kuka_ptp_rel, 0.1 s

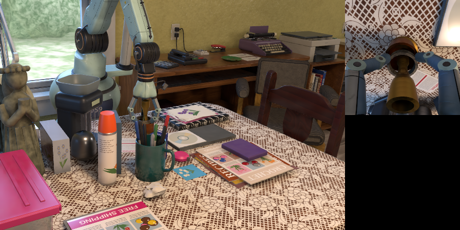R joints -3 21 116 -2 33 34, 405 18 62, -1 -1 -100, 87 -49 0, 54, tips 0 -33 146, 31 17 146, -31 18 146. Torso joints 160. Camera 1577 -684 581, -76 55 -35, 56 82 6

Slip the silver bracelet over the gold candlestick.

GRIP(63.9)
SET_thumb({thumb_x 0.0, thumb_y -4.5, thumb_z 0.1})
SET_index({index_x 3.8, index_y 2.1, index_z 0.1})
SET_middle({middle_x -3.3, middle_y 1.6, middle_z 0.1})
